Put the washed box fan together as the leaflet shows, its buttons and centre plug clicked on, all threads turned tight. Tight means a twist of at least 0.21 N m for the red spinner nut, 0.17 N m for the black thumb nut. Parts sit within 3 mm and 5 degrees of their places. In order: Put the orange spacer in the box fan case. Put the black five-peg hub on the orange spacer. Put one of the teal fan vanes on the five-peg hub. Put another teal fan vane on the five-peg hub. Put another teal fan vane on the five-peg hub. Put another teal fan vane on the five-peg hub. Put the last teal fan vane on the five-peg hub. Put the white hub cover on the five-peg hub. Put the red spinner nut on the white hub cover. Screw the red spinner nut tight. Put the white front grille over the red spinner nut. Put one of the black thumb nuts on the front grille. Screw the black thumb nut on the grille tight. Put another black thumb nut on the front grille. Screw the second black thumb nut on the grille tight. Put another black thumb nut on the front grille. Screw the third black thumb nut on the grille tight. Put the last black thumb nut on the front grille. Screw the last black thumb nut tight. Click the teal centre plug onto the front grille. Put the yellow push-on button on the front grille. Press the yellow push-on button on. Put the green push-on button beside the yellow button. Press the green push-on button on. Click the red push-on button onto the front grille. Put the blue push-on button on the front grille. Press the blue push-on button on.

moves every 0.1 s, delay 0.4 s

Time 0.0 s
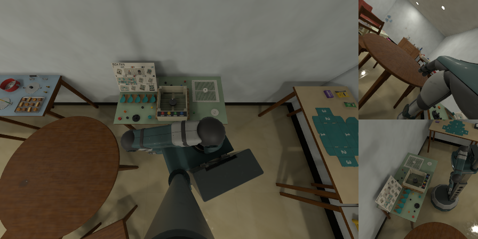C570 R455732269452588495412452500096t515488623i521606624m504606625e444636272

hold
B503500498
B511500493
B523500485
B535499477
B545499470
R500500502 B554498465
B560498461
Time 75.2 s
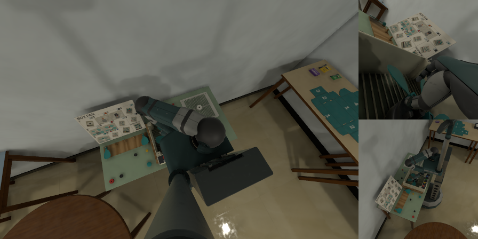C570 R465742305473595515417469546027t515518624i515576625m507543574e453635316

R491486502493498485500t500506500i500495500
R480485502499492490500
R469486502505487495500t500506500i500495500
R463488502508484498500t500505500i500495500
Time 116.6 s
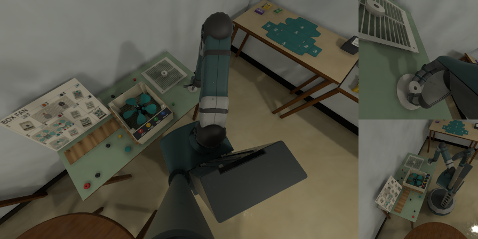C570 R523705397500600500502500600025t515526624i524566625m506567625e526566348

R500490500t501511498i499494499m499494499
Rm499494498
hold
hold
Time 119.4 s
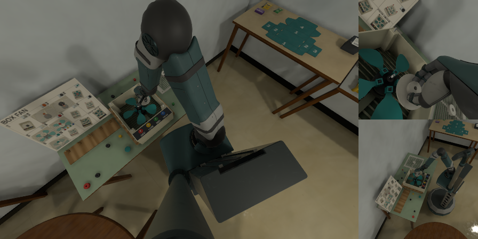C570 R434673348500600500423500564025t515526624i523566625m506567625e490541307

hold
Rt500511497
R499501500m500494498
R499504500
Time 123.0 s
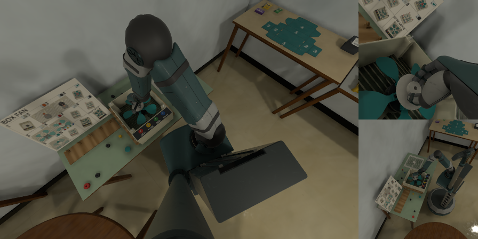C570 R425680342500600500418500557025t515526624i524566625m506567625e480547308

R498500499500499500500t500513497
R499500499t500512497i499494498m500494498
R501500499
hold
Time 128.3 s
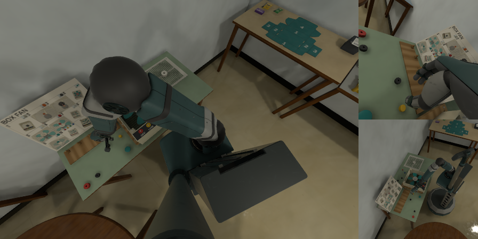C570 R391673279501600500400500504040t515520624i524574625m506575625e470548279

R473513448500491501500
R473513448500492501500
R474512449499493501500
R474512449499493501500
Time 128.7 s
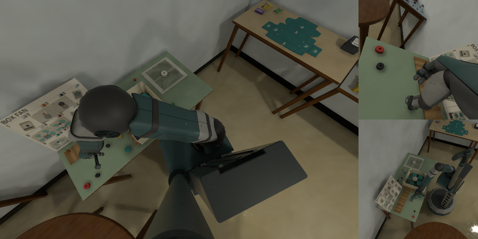C570 R379677257501600500401501489040t515520624i524574625m506575625e462556270

R475512452500493501500
R480510461500495500500
R485507472500497500500
R492503485499498501500
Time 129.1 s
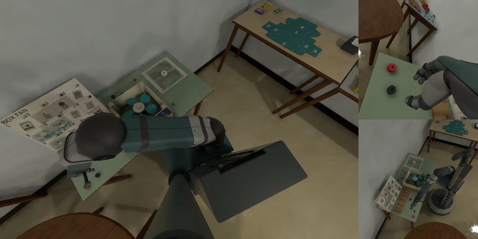C570 R368683236500600500403500477040t515520624i524574625m506575625e455567260

hold
R500499499
hold
R500502499500500500500
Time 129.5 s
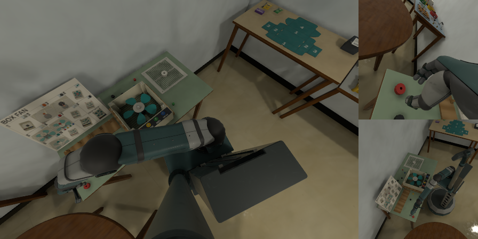C570 R359687219501600500405501469040t515520624i524574625m506575625e451579252

R497514499
R495528498
R495537498
R496536499
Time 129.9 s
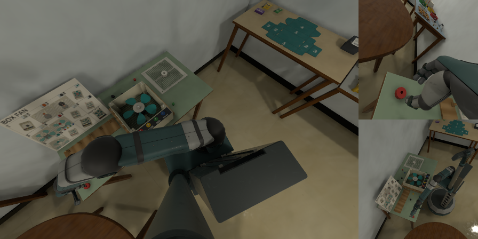C570 R358687218500600500405500469040t515520624i524574625m506575625e450580252

R498528500
R500518500
R500509500
hold
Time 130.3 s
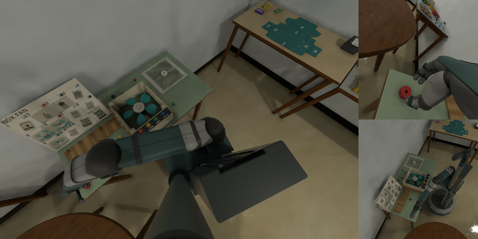C570 R357697217500600500405500469040t515520624i524574625m506575625e448588251

hold
Rt500504500i500495500m500496500
hold
Rt500504500m500496500
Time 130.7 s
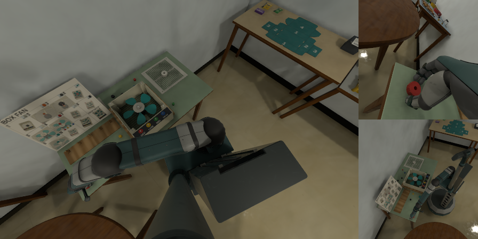C570 R356706217500600500405500469040t515520624i524574625m506575625e446596250

Rt500504500i500495500m500496500
Rm500496500
Rt500503500i500495500m500496500
Rt500501500i500495500m500496500
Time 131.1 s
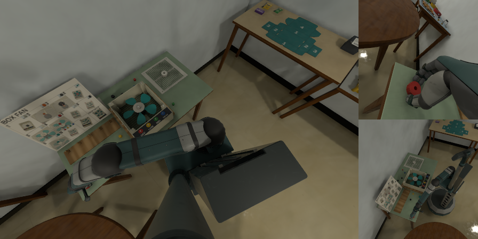C570 R356706217500600500405500469033t515523624i524570625m506571625e446596250

Rt500499500i500501500m500496500
Rt500501500i500499500m501500500
Rt500508498i499496499m500498499
Rt501515496i499492498m500496498
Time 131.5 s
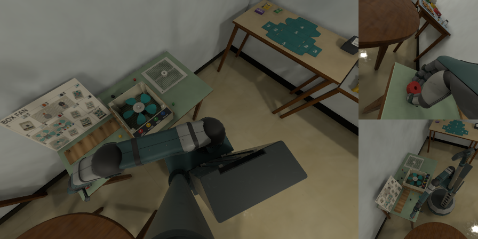C570 R356706217500600500405500469027t515525624i524566626m506567625e446596250

Rt501514497i499493498
R501499500i499493498m500494498
R501492500
R500485500t501513497i499493498
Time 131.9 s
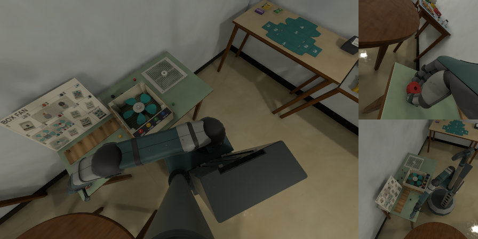C570 R356706217500600500405500469025t515525624i524565626m506566625e446596250

R500481500
R500484500t501514497i499492498m499493498
R500490500
R501497500
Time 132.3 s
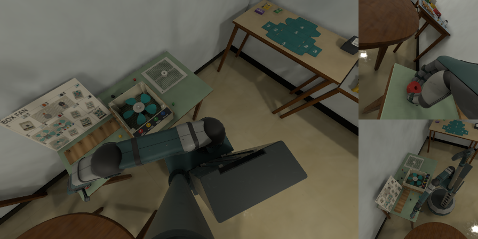C570 R356704217500600500405500469024t515526624i524565625m507566625e446595250

Rt501515496m500493497
hold
R501499502t501516496
R506495512500501500500
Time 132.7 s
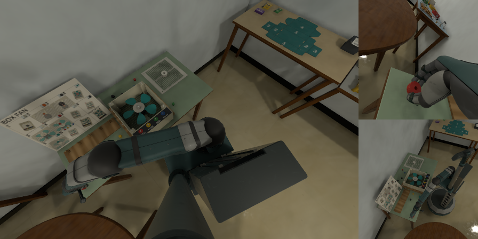C570 R356698217500600500405500469023t515527624i524564625m506565625e447590251

R513490523500503500500t501517495i499492497
R520485536500505500500m500492497
R524482544500506500500
R526480547500507500500i498491498
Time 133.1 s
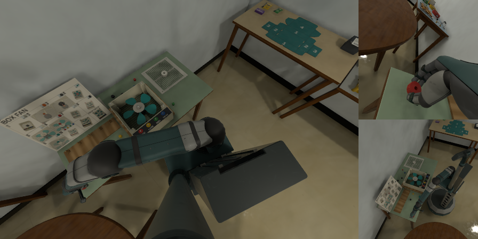C570 R357698217500600500405500469023t515527624i524564625m506565625e447589251

R527480548500507499500
R527480550500508499500
R526480550500508499500
R526481550500508499500
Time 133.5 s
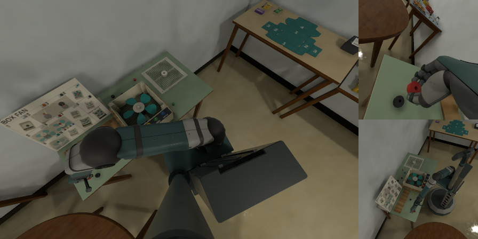C570 R365692233499600500403499476023t515527624i524564625m506565625e450577257

R527481550501508499500
R527482550500509500500
R527483551500510500500
R527486552500510499500
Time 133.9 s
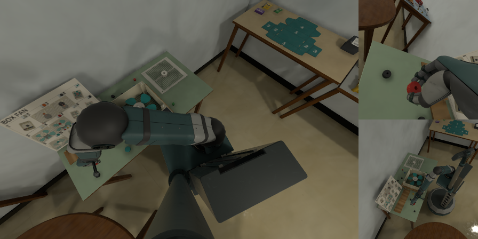C570 R376683253500600499401499488023t515527624i524564626m506565625e457562266

R528489552500511499500
R528492553500511499500
R528495554501512499500
R528497554501512500500
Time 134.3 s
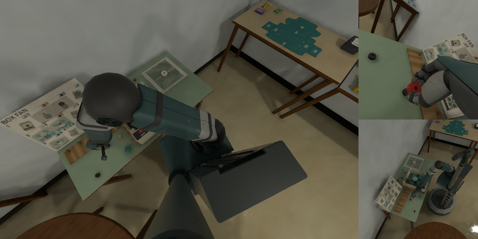C570 R388676273499600500400499501023t515527624i524564626m506565625e465552276

R528499554501513500500
R529500554500513499500
R529500554500513499500
R529500554501513500500
